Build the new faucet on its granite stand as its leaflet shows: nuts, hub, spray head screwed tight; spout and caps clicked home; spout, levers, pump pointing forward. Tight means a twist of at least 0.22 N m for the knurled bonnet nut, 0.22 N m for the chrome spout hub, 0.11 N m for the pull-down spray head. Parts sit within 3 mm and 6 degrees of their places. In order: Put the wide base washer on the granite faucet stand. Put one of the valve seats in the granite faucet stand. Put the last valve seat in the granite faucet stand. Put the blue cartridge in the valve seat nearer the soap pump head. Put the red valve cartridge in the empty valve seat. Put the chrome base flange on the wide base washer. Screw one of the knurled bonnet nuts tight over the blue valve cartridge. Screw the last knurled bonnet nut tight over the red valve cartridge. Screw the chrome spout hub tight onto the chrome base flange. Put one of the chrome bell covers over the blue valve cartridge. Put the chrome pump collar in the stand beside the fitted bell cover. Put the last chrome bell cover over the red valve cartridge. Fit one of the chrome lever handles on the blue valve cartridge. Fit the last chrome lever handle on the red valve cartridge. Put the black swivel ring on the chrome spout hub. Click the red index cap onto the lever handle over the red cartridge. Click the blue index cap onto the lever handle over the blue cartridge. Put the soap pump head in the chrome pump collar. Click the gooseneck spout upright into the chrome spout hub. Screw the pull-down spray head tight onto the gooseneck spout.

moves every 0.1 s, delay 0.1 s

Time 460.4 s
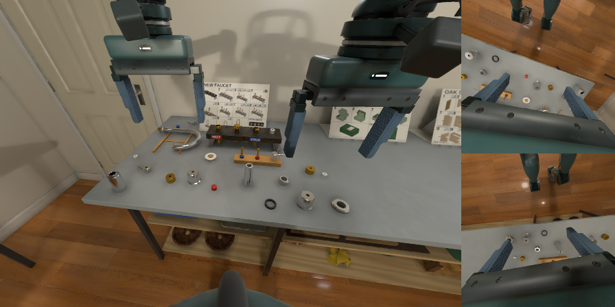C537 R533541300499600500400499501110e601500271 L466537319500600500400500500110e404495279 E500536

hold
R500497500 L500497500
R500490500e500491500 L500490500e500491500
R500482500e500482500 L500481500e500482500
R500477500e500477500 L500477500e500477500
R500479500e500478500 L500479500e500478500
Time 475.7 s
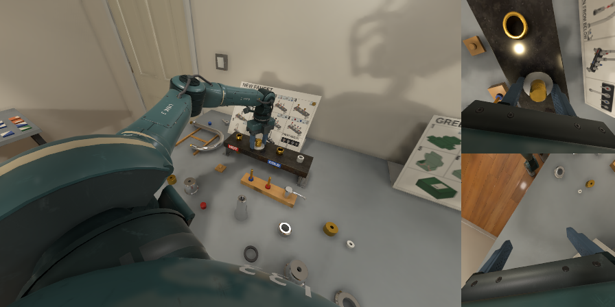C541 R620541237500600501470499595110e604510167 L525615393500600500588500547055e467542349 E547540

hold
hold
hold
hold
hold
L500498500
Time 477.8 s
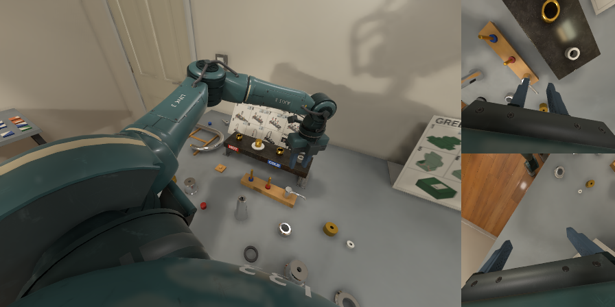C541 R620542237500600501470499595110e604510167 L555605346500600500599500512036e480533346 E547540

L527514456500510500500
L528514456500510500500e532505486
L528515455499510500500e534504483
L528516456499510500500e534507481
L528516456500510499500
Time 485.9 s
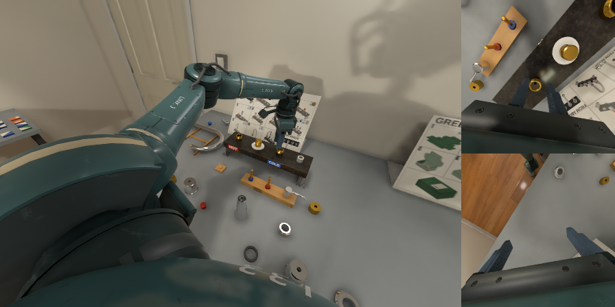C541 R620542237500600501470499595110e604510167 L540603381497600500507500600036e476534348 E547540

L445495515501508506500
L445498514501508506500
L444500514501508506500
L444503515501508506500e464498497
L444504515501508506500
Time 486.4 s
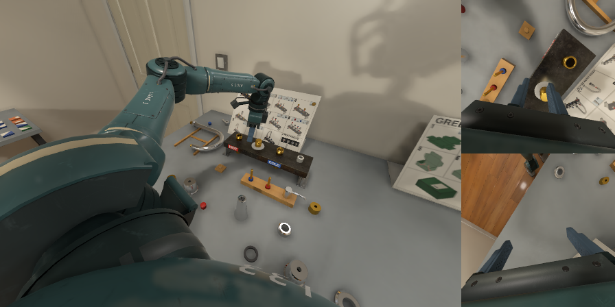C541 R620541237500600501470499595110e604510167 L512601388488599503521500598036e455533349 E547540

L446505514501508506500
L445506514501507506500
L445508515502508506500
L445509515502508505500
L446509515502508505500
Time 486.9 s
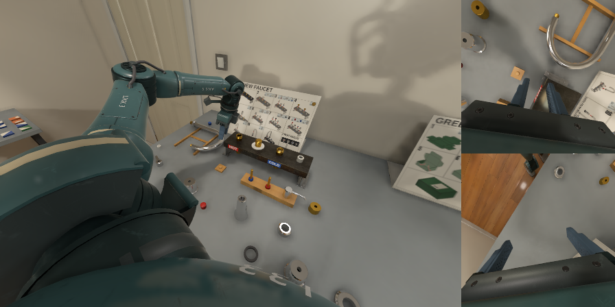C541 R620541237500600501470499595110e604510167 L483604396479597507535501594036e437535346 E547540

L445510515503508506500
L446511515503508506500
L446511515503508505500
L447510515503508505500
L446510515503508505500
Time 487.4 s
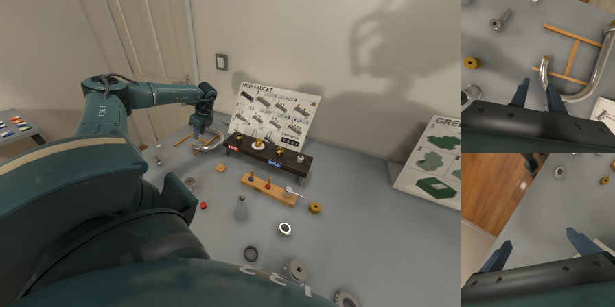C541 R620541237500600501470499595110e604510167 L454609403472595515549500587036e422540340 E547540

L447510515503507505500
L446510515504507505500
L446510515504508505500
L446512515504508505500
L447513516504508504500
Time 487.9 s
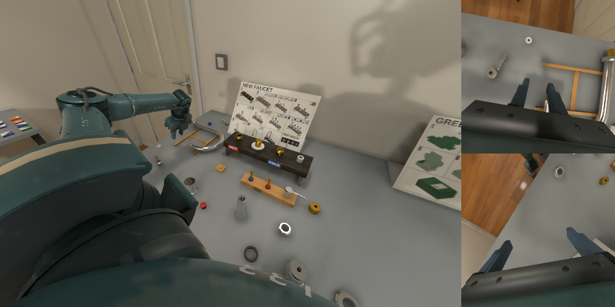C541 R620541237500600501470499595110e604510167 L426614411466591525560501580036e411546333 E547540

L449515515504508504500
L452517514504508504500
L459519512504507504500
L473519508503505503500
L486517505502503502500
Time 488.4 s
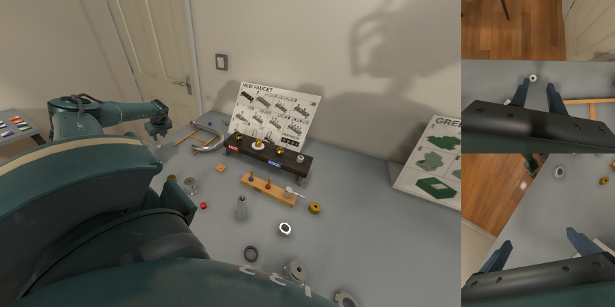C541 R620541237500600501470499595110e604510167 L400622418464586536571501570036e408547330 E547540

L497512502
L499508500
hold
L500501500
hold
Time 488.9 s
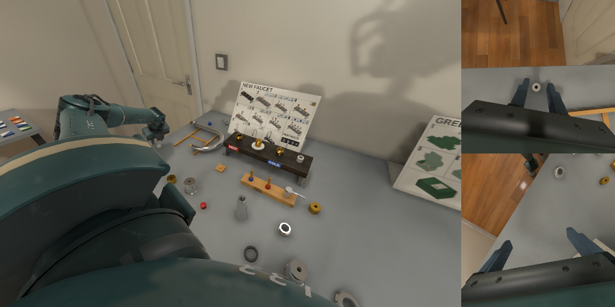C541 R620541237500600501470499595110e604510167 L396628419463585538573501568036e410547332 E547540

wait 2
L500509500500501500500
L500518500501501500500
L500519500
L501513501
L500506500
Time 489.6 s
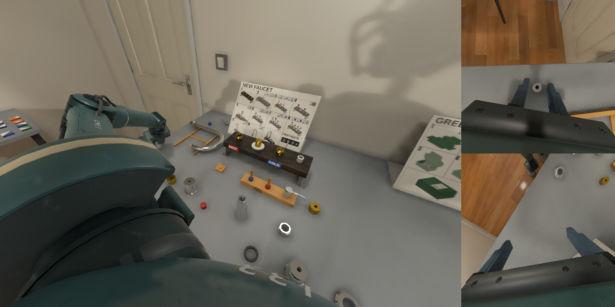C541 R620541237500600501470499595110e604510167 L396634419464585539574500568036e413548334 E547540

hold
hold
L500500500500500500492
hold
L500500500500500500492
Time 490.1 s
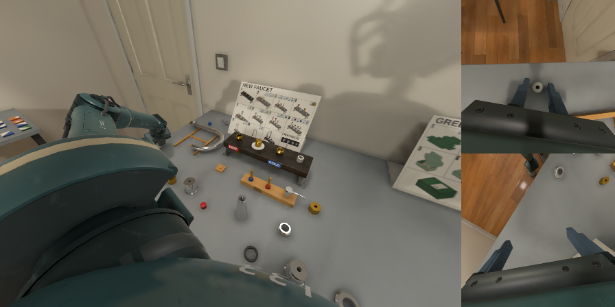C541 R620541237500600501470499595110e604510167 L396635419464585539573500568032e414548335 E547540

L500500500500500500492
L500500500500500500492
L500500500500500500492
hold
L500500500500500500492
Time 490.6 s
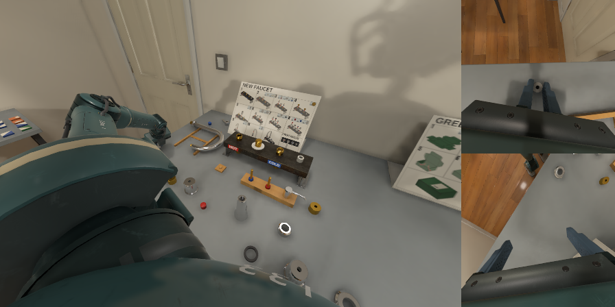C541 R620541237500600501470499595110e604510167 L396635419464585539573500568019e414548335 E547540

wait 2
L508489499
L518477498
L533472496
L544475495
L551479494
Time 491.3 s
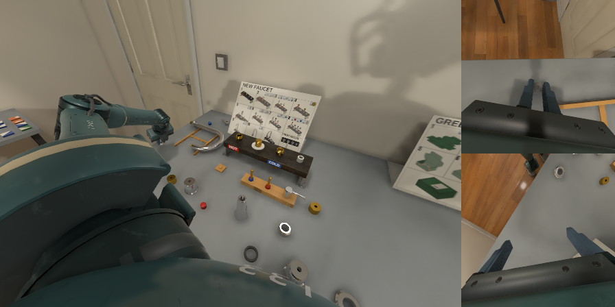C541 R620541237500600501470499595110e604510167 L404628418464585539573500568019e410547331 E547540

L553481494
L554482494
L555483494
L553484493
L554484493
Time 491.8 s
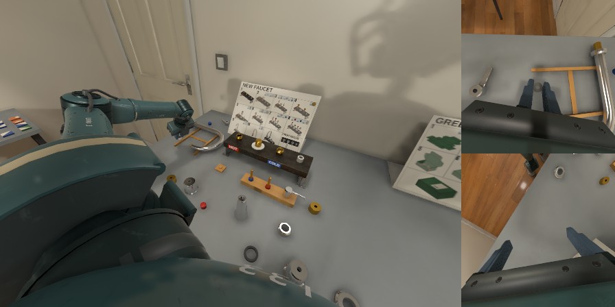C541 R620541237500600501470499595110e604510167 L431618415464584539573500568019e413546334 E547540

L555484493e522497515
L554484493e524497515
L554484493
L554484494
L554484494
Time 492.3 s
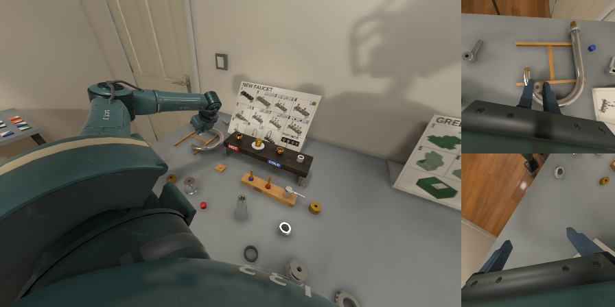C541 R620541237500600501470499595110e604510167 L460608412464584539573500568019e426543342 E547540

L554484494
L554485493
L554487493
L553491493
L548497494
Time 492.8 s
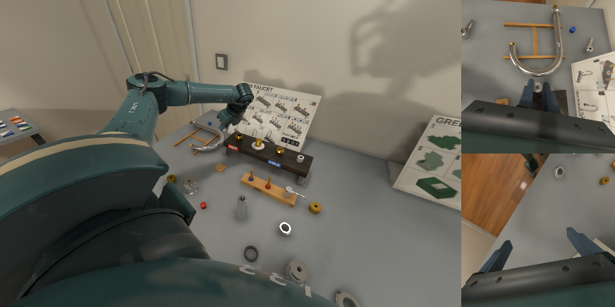C541 R620541237500600501470499595110e604510167 L488601409464585539573500568019e446540348 E547540

L534504496
L519510498500501499500
L507510500
L502508500
hold
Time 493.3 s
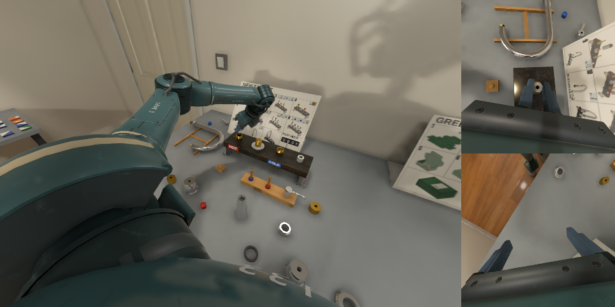C541 R620541237500600501470499595110e604510167 L504603407464585539574500568019e459541350 E547540

hold
hold
hold
hold
L499504500500500501500
L499509500
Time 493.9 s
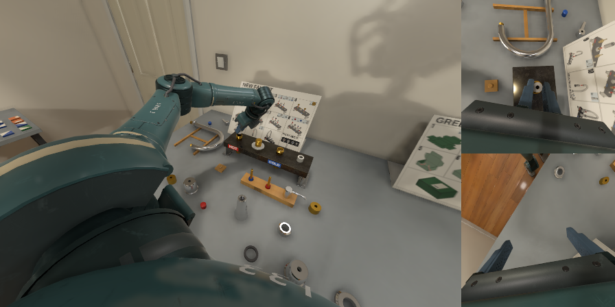C541 R620541237500600501470499595110e604510167 L504604407465585539574499567019e459541350 E547540

L499510500
L500508500
hold
L500502500
hold
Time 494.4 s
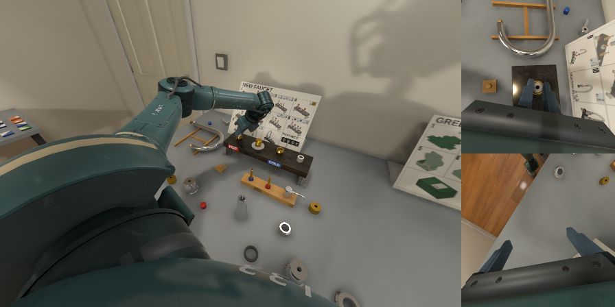C541 R620541237500600501470499595110e604510167 L503607407464585539574500567019e460543350 E547540

hold
hold
L500500500500500500517
hold
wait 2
L500499499
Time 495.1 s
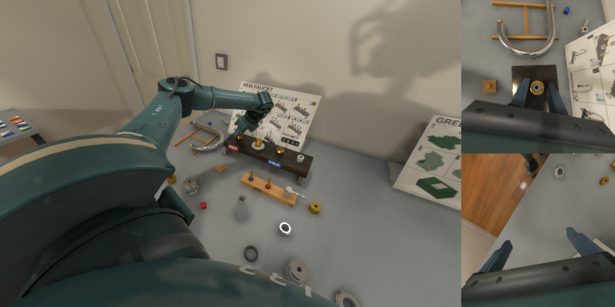C541 R620541237500600501470499595110e604510167 L503607407464585539574500567036e460543350 E547540

L502491495499505499500
L504484489496512497495
L508486476492521495500
L511493463489528494500e466492496
L513499456488531495500
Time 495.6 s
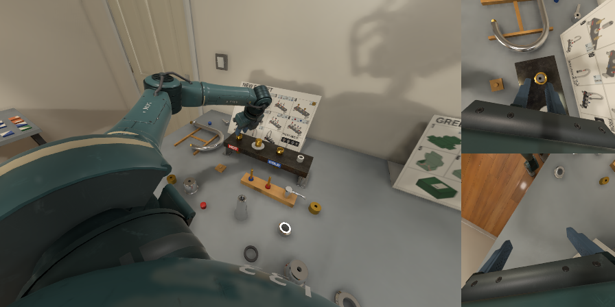C541 R620541237500600501470499595110e604510167 L506603400477589539587500550031e453541349 E547540

L513502454487532496500
L512505453485533497500
L511506453485532499500
L511508452485532500500
L510510453485532502500
